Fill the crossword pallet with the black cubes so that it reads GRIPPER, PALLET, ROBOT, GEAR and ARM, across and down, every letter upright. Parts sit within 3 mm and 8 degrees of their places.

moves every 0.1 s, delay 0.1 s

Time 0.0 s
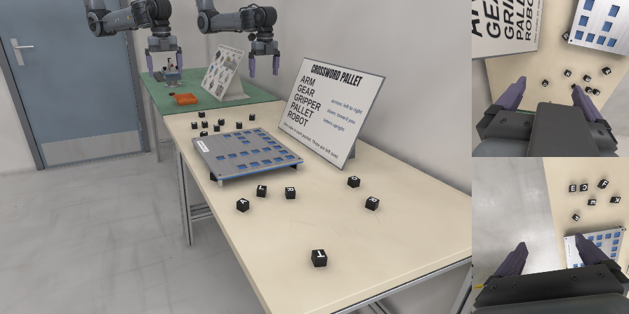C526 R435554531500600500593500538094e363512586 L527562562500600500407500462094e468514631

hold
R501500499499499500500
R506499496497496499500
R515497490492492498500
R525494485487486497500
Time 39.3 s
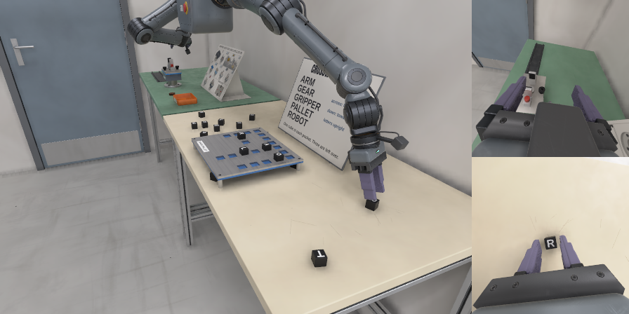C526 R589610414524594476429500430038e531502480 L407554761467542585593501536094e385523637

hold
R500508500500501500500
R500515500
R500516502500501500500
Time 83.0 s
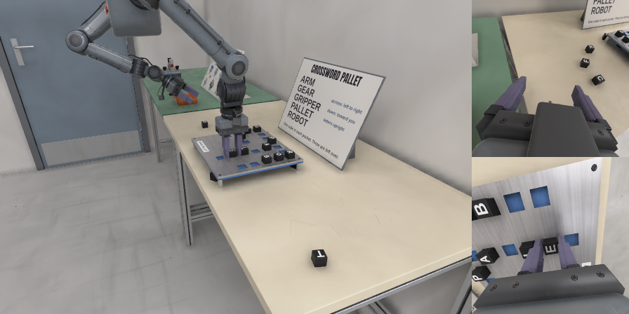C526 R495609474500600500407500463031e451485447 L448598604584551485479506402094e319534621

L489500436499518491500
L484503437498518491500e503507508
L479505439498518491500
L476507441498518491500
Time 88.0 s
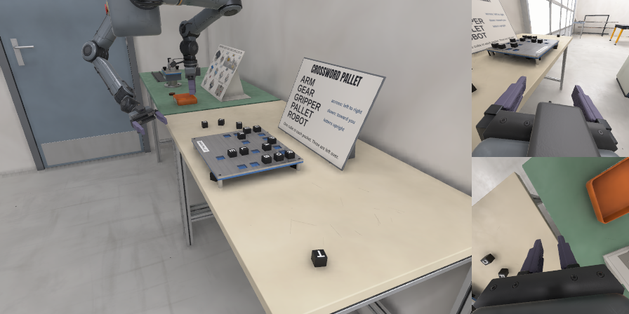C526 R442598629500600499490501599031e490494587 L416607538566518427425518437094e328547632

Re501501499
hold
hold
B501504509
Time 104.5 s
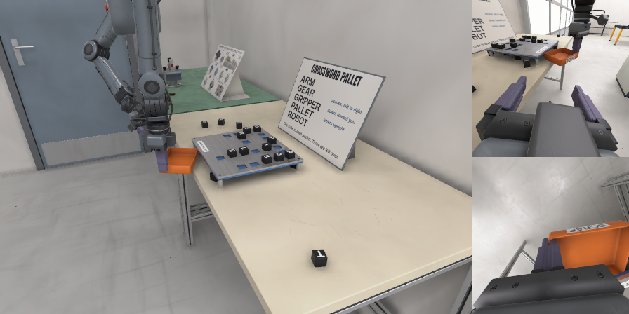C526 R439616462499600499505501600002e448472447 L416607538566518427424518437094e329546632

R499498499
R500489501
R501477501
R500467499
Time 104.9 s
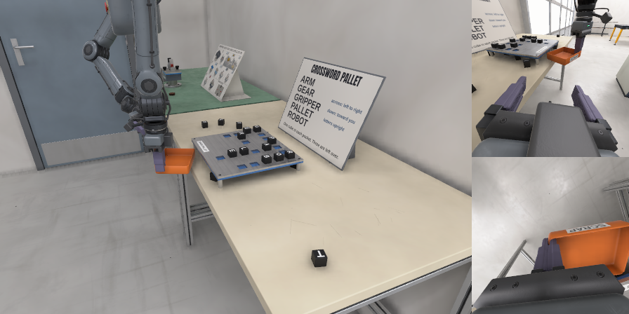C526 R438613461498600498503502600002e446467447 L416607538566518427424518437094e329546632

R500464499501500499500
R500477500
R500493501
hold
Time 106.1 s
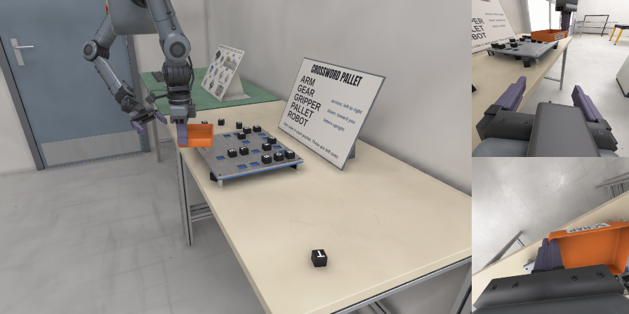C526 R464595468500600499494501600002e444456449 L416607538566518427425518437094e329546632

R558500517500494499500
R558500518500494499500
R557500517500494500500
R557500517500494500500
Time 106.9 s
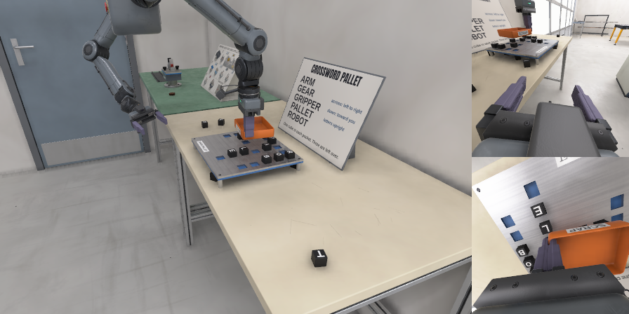C526 R516595483501600500475501597002e466485452 L416607538566518427425518437094e329546632

R558501517500494499500
R555507516499494499500
R551512515499495499500e536530533
R541512513500496499500e530521530
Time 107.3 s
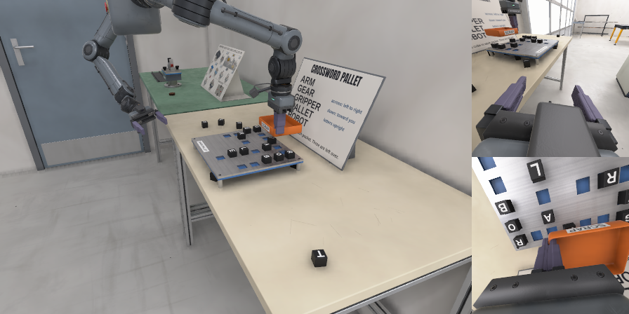C526 R543598491500600500466500594002e481502464 L416607538566518427425518437094e329546632

R531510509500497498500
R516513503502498492500
R505516500505499486500
R496524497506500485500
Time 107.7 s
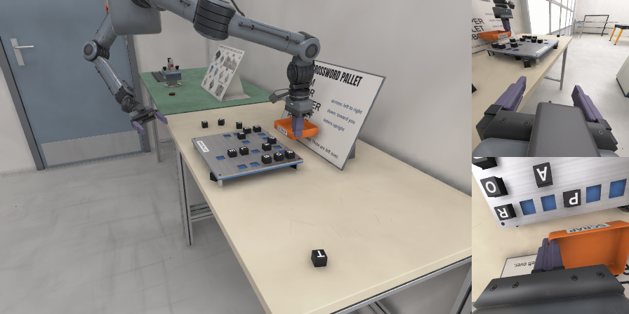C526 R552602494508600502463501593002e482505466 L416607538566518427425518437094e329546632

R493529497506500487500
R493526498
R494518497501500499500
R495511497498500506500
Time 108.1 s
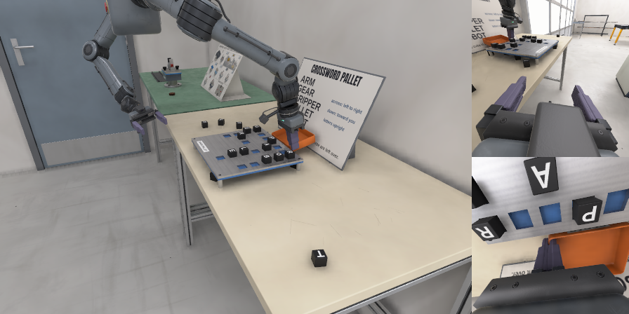C526 R549614493522597508463501593002e477506463 L416607538565518427424518437094e329546632

R495507497495500512500
R496504499494500514500
R496504500494500512500
R497503500496498507500
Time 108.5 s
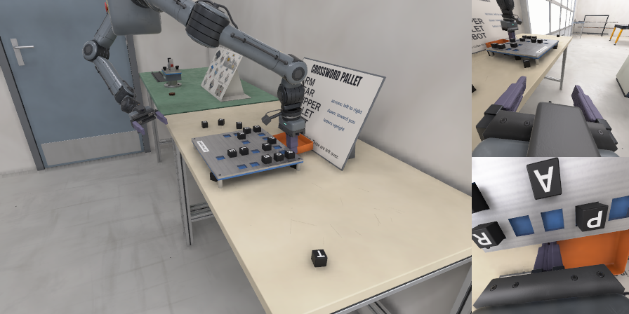C526 R548616492505600502463500593002e484511471 L416607538566518427425518437094e329546632

R499502500498497502500
R499502500499498500500
hold
hold
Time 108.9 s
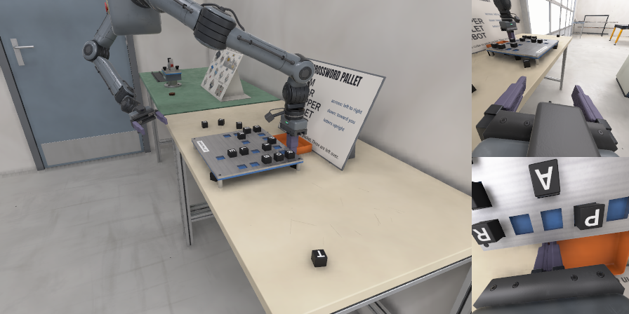C526 R548616492501600500460501592002e485512473 L416607538566518427425518437094e329546632

R499502500500496500500
R499502501500492500500
R499502501500486499500
R500502501500481499500
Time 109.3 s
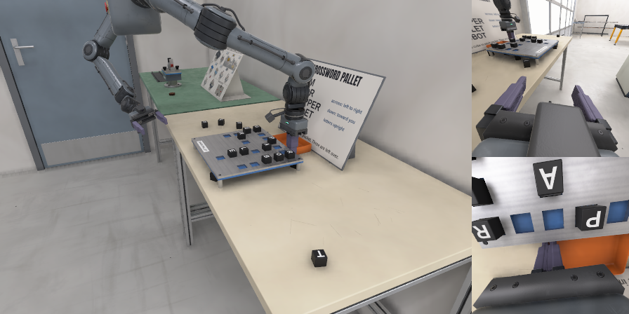C526 R548616492501600500450500587002e486512473 L416607538566518427425518437094e329546632

R501502501499478499500
R500502501499476499500
R499502501500475499500
R499502500500475499500
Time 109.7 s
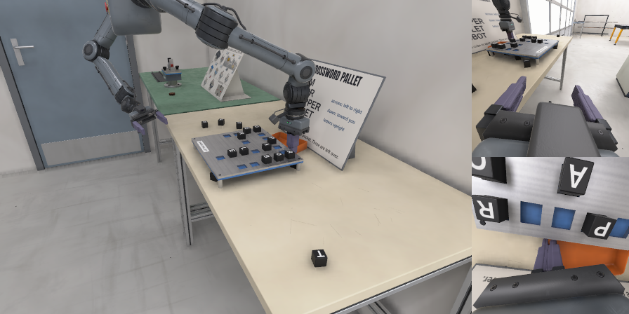C526 R548616493501600500424501565002e487511474 L416607538566518427425518437094e329546632

R499502500500475499500
R499502500500475499500
R499502500500476499500
R498502500500476499500
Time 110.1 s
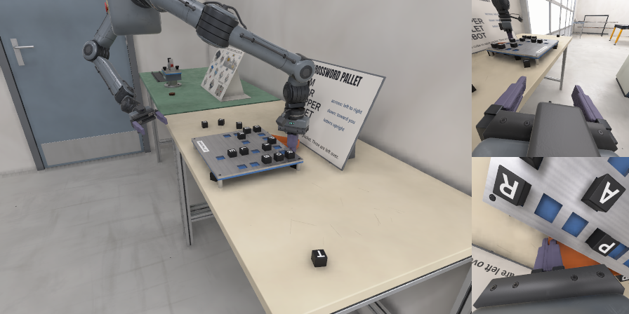C526 R548616494501600500407501538002e487510474 L416607538566518427425518437094e329546632

R498502500500476499500
R498502500500477499500
R498502500500477499500
R497502500501477499500e499493496
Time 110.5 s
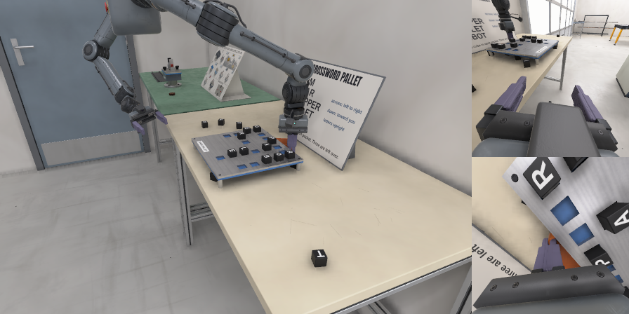C526 R547616494501600500400501503002e487509473 L416607538566518427424518437094e329546632

R496502502501479499500
R495502506500482499500
R492502513501485499500
R491502517501488499500
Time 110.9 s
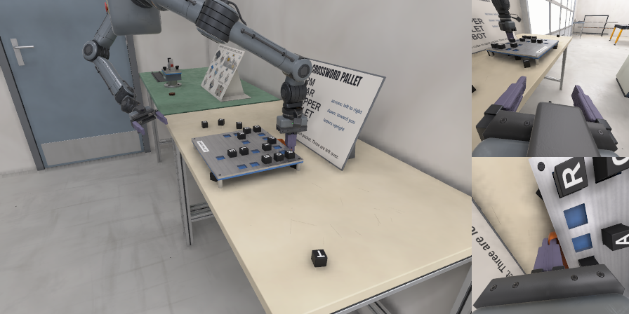C526 R546616496501600500403501474002e487507472 L416607538566517427425518437094e329546632

R491502519500489499500
R493502517500488499500
R497502512500483499500
R500502506500479499500
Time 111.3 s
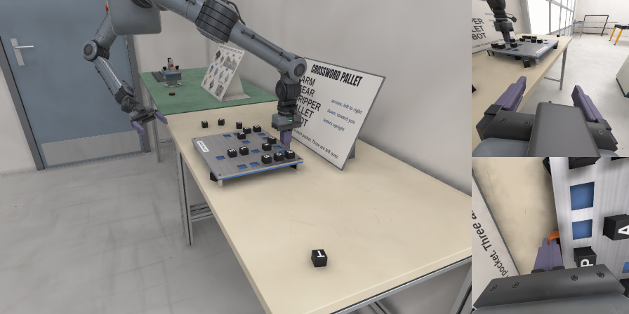C526 R543616503501600500412501452002e488507473 L416607538566518427425518437094e329546632

R502502503500477499500
R503502501500477499500
R503502501500476499500
R502502501500476499500
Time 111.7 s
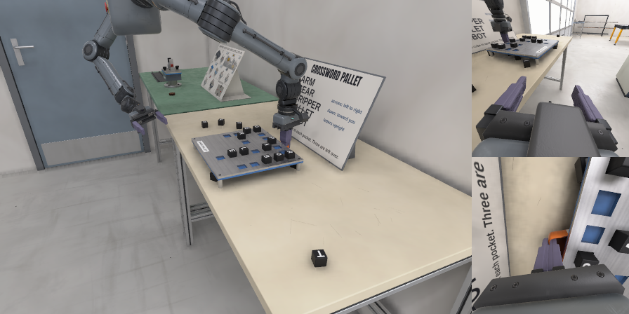C526 R544616504501600500430501428002e489507474 L416607538566518427425518437094e329546632

R502502500500477499500
R502502500500477499500
R501502500500476499500
R501502500500477499500
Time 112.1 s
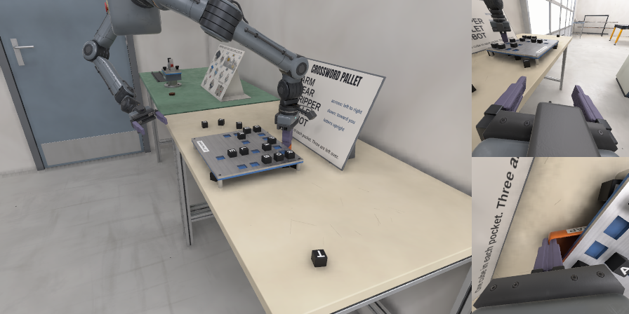C526 R545616505501600501464501407002e490507475 L416607538566518427425518437094e329546632

R501502499501477499500
R500502499501478499500
R501502499500479499500
R503502499500480499500
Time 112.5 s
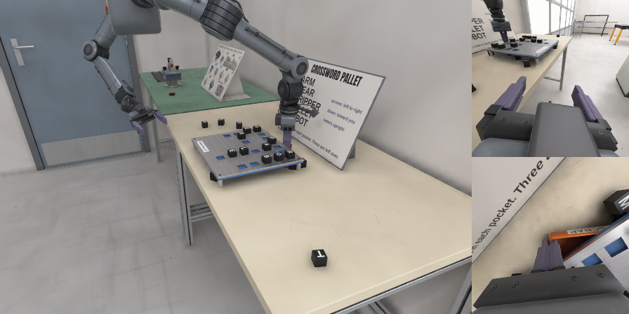C526 R545616505500600501488501401005e491506475 L415607538566518427424518437094e329546632

R503501499501485499500
hold
R504501499500499499500
R504501500500505499500
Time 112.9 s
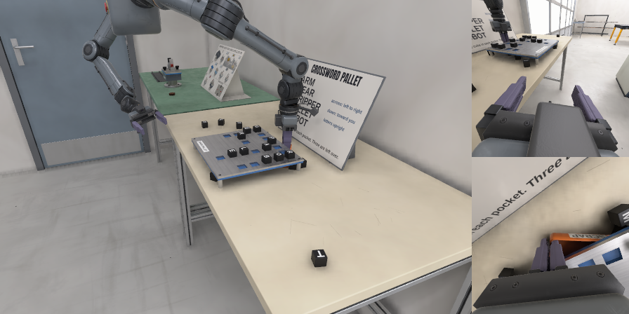C526 R545616505500600501500501400008e491506476 L415607538566518427424518437094e329546632

R504501500501503498500
hold
hold
R505501498500505499500
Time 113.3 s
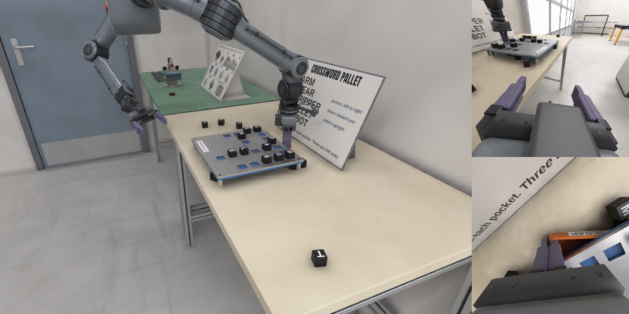C526 R545616505500600501491501400005e491506475 L415607538566518427424518437094e329546632

R506501496500515499500
R506501495501519499500e499499499
R504501495501521499500
R500501497500523499500
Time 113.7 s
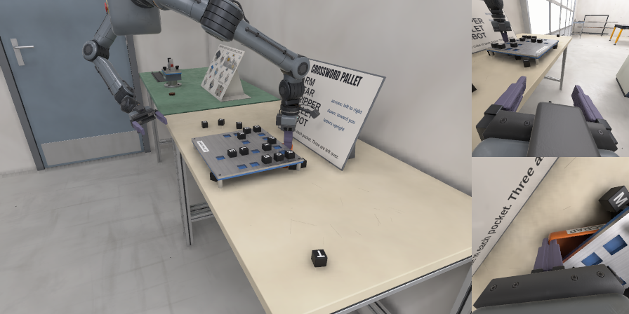C526 R547616503501600501462501408002e491506476 L416607537566517427425518437094e329546632

R499501498500524499500
R499501498501524499500
R499501497501525499500
R499501497501526499500
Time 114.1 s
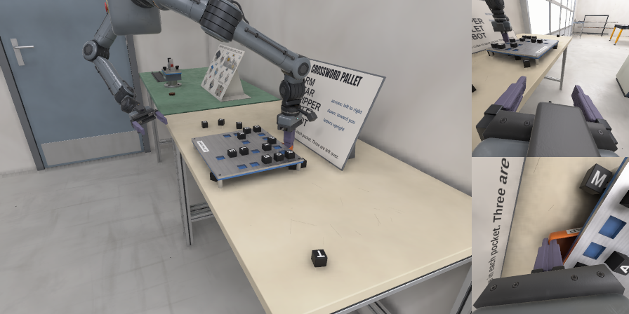C526 R546616502501600501431501428002e489507475 L416607538566518427425518437094e329546632

R498501497500526499500
R498501497500525499500
R498501496501524499500
R500501497501524499500
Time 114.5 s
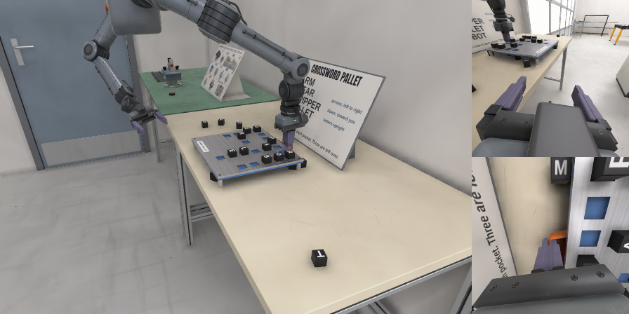C526 R545616500501600500411501455002e488508473 L416607538566518427424518437094e329546632

R502501499500524499500
R502501500500523499500
R502501499501524499500
R502501498500524499500
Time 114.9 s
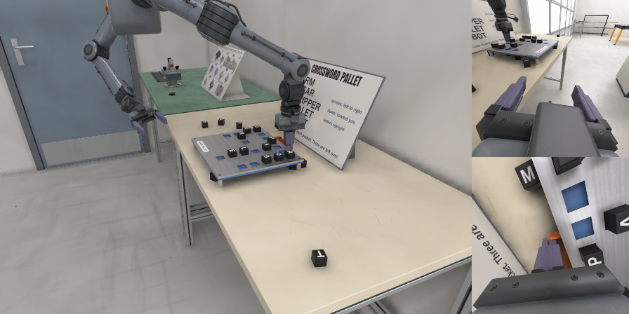C526 R546616500501600500400501490002e487509474 L416607538566518427425518437094e329546632

R502501498500524499500
R501501498501524499500
R501501498501523499500
R501501498500523499500
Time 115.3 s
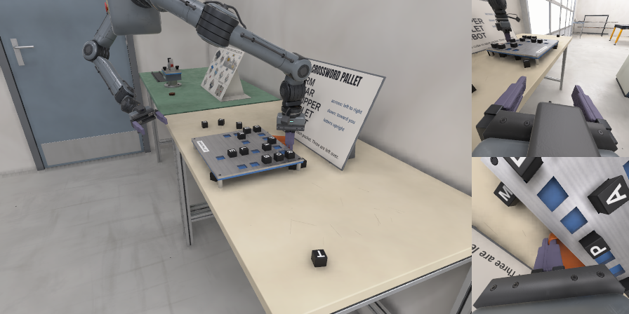C526 R546616498501600500404501527002e487511474 L416607538566518427424518437094e329546632

R501501499500524499500e501500500
R500501498501525499500
R500501497501524499500
R499501498500524499500
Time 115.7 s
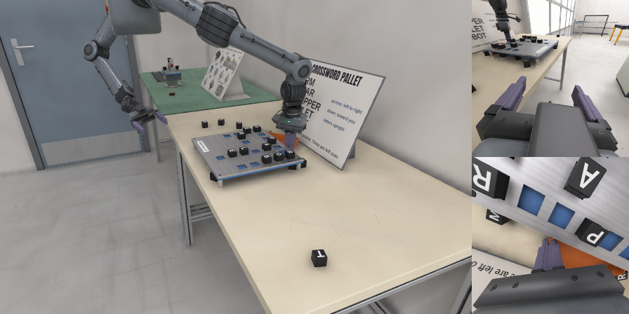C526 R546616497501600500420501560002e487511474 L416607538566518427425518437094e329546632

R499501498500524499500
R499501498500522499500
R499501497500521499500
R499502497500519499500
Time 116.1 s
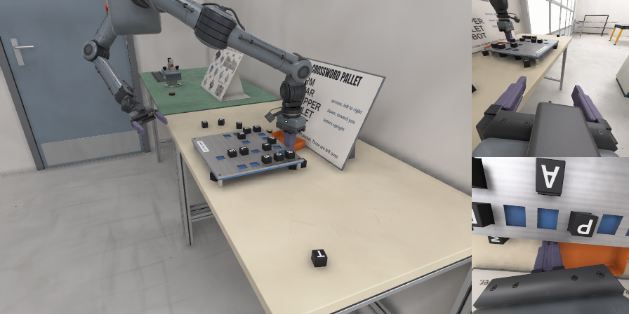C526 R546616496501600499446501584002e485512473 L416607538566518427424518437094e329546632

R500501498501516499500
R501500499502510494500
R502499501504503489500
R504498502505500486500
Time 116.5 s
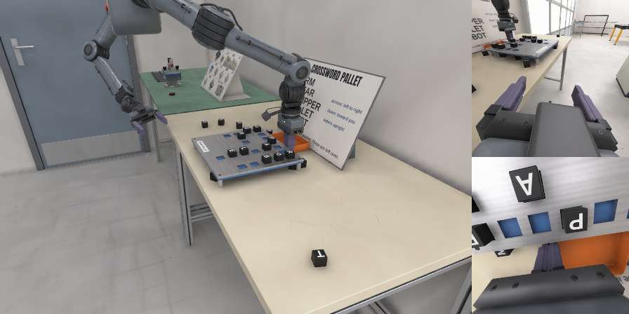C526 R546616496506600502463501593002e481510468 L416607538565518426424518437094e329546632

R505496502505500486500
R505490502504500490500
R505483502
R507475503499499504500
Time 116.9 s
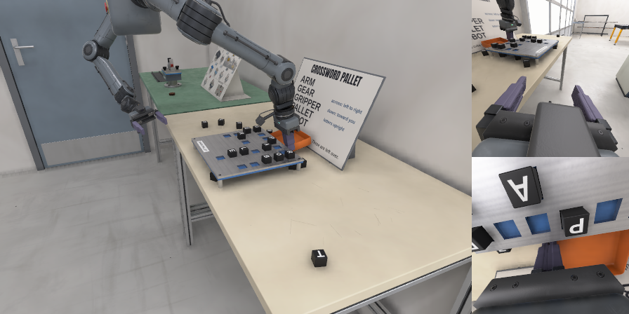C526 R548612497523597508463501593002e476505462 L416607538565518427424518437094e329546632

R507470503496500510500
R505474502494500514500
R501482500494500516500
R499491501496500511500
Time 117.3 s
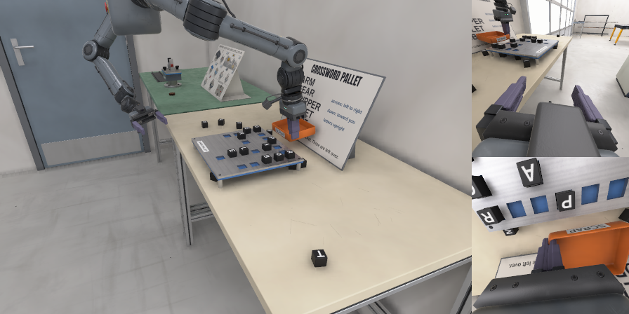C526 R550601497504600501463501593002e484507469 L416607538566518427425518437094e329546632

R499497501
hold
hold
R492495507501492500500
